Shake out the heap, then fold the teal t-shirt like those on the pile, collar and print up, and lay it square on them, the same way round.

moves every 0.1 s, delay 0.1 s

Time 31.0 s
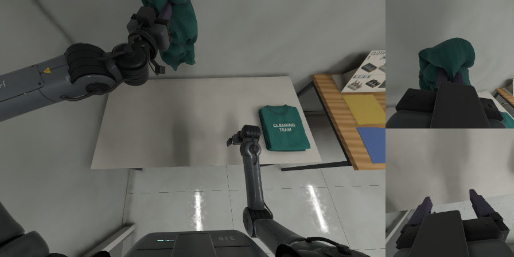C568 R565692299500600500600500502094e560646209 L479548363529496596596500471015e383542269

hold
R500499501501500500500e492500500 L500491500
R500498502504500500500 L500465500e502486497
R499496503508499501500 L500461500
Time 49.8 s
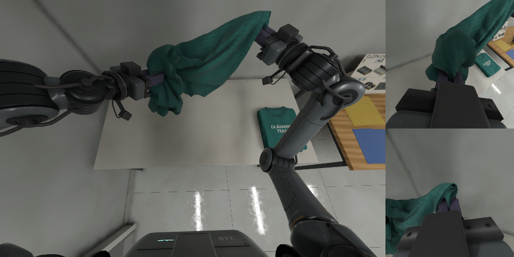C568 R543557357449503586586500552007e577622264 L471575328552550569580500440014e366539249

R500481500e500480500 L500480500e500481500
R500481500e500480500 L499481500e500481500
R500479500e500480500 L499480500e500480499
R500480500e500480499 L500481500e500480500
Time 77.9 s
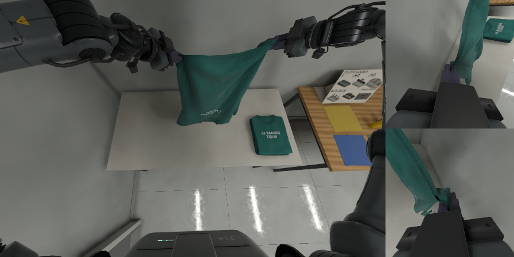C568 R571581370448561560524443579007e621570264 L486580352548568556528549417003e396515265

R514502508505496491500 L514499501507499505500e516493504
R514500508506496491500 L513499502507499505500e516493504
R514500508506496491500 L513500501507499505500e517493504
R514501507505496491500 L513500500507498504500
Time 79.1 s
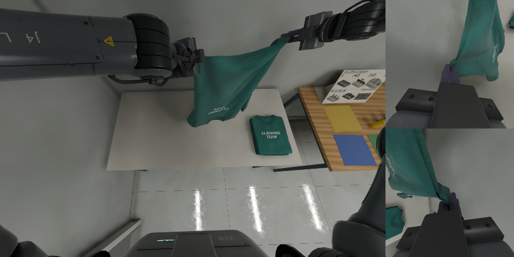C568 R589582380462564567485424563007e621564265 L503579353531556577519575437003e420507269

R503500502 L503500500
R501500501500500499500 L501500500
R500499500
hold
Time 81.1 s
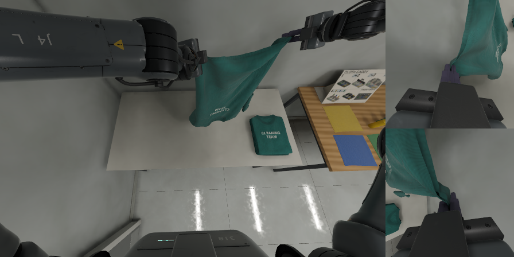C568 R590582381463564568482424562007e621563265 L504579353530555578519577439003e423506269

hold
hold
hold
hold
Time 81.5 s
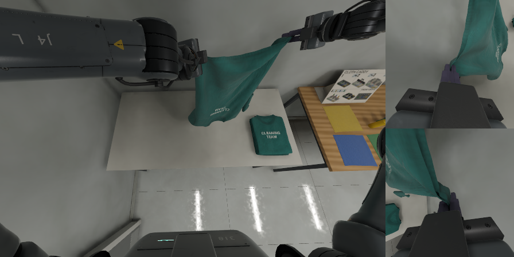C568 R590582381463564568482424562007e621563265 L504579353530555578519577439003e423506269

hold
hold
hold
hold
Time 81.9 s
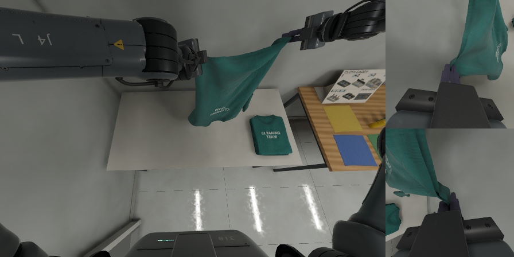C568 R590582381463564568482424562007e621563265 L504579353530555578519577439003e423506269

hold
hold
hold
hold
B500500502
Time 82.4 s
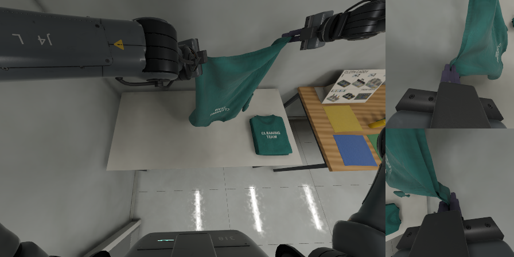C568 R590582381463564568482424562007e621563265 L504579353530555578519577439003e423506269

B501497507
B502493515
B503489523
B504486531
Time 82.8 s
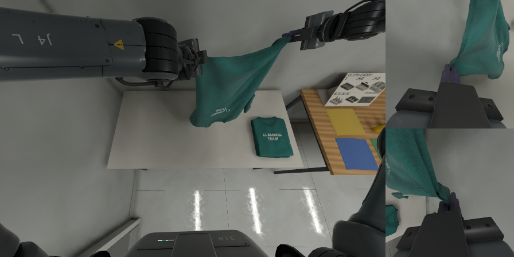C568 R590582381463563568482424562007e621563264 L504579353530555578519577439003e423506270

B505483538
B505480545
B506477552
B508474558
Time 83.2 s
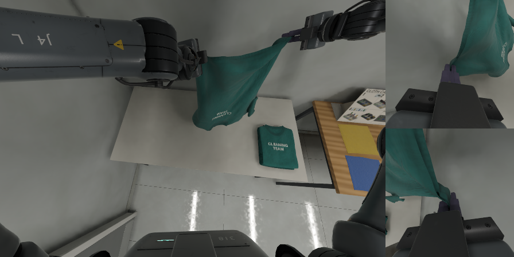C568 R590582381463564568482424562007e621563262 L504579353530555578518577439003e423506271

B509472563
B509470568
B510468572
B511467575
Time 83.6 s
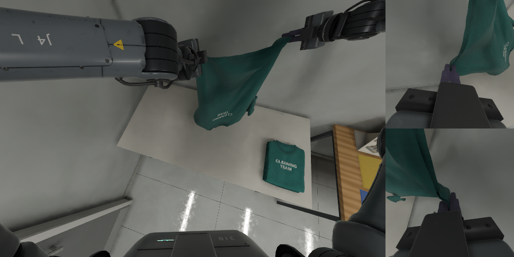C568 R590582381463564568482424562007e621563261 L504579353530555578518577439003e424506271

B511466578
B511465580
B511464582
B512464582
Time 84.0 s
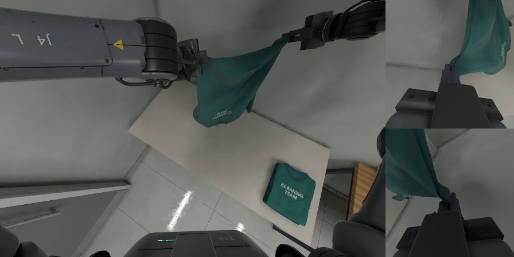C568 R590582381463564568482424562007e621563261 L504579353530555578518577439003e423506271

B512464582
B511464580
B511465578
B511467576
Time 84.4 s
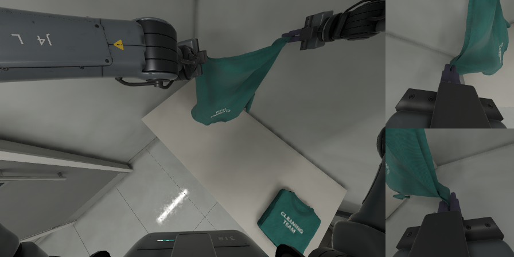C568 R590582381463564568482424562007e620563261 L504579353530555578518577439003e423506271

B510469572
B509470568
B508472564
B508474558
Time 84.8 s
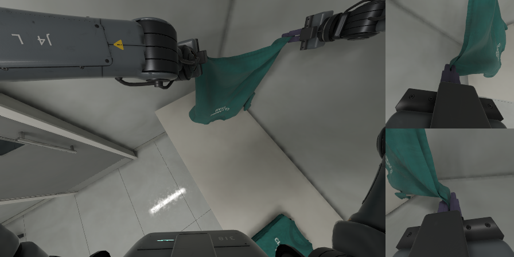C568 R590582381463564568482424562007e621563262 L504579353530555578518577439003e423506271

B507477552
B506480545
B505483539
B504486531
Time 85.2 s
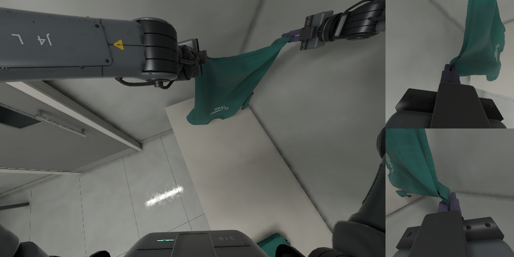C568 R590582381463564568482424562007e621563263 L504579353530555578518577439003e423506270

B502489524
B501493516
B501497508
hold
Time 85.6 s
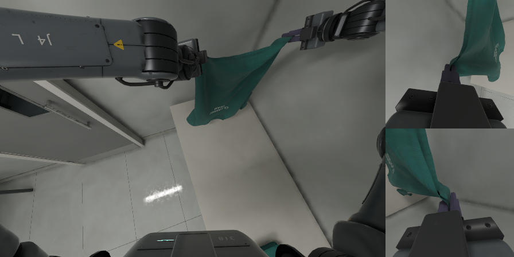C568 R590582381463564568482424562007e621563265 L504579353530555578518577439003e423506269

hold
hold
hold
hold
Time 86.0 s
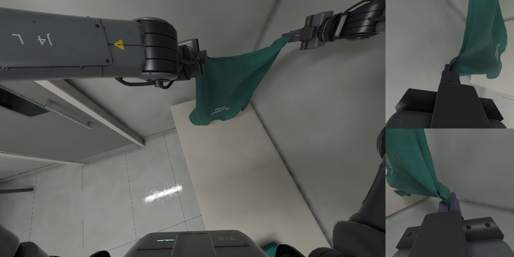C568 R590582381463563568482424562007e621563265 L504579353530555578518577439003e423506269

hold
hold
hold
hold
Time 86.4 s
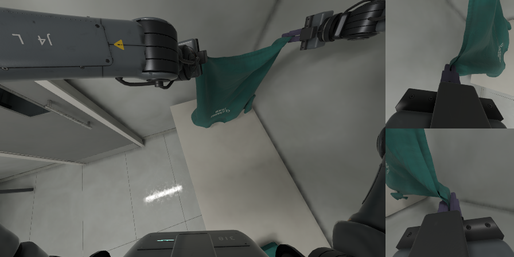C568 R590582381463563568482423562007e621563265 L504579353530555578518577439003e423506269

hold
hold
hold
hold
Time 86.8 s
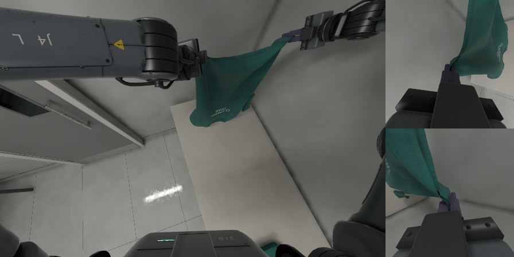C568 R590582381463563568482424562007e621563265 L504579353530555578518577439003e423506269

hold
hold
hold
hold
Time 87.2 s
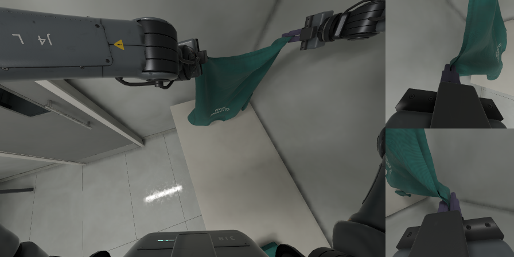C568 R590582381463563568482423562007e621563265 L504579353530555578518577439003e423506269

hold
hold
hold
hold
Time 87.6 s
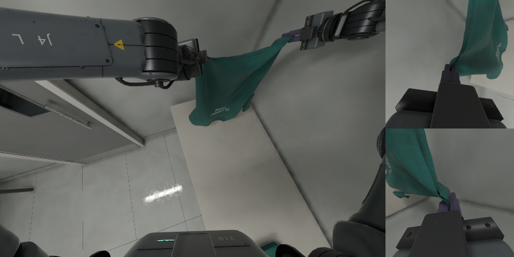C568 R590582381463563568482423562007e621563265 L504579353530555578518577439003e423506269

hold
hold
hold
hold
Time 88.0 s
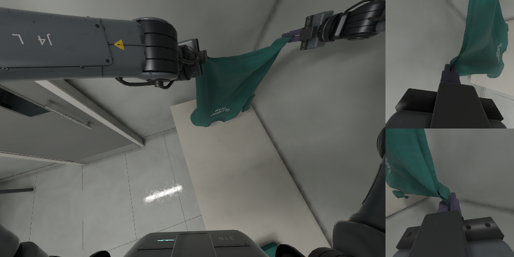C568 R590582381463563568482423562007e621563265 L504579353530555578518577439003e423506269

hold
hold
hold
hold
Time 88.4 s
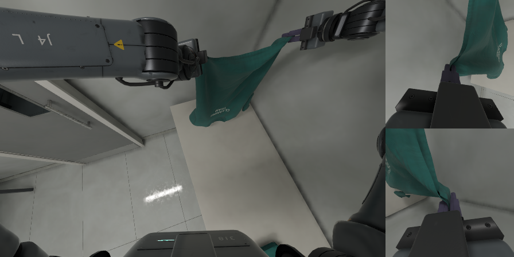C568 R590582381463563568482423562007e621563265 L504579353530555578518577439003e423506269

hold
hold
hold
hold
